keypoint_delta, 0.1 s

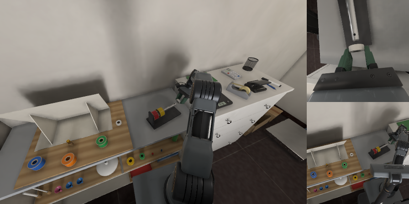R 188 569 585, -44 85 -29, -55 0 83, 34. Base. Camera 658, 0 71 71, 100 0 0

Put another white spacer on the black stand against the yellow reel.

R498506499497500504503501496 B500500500
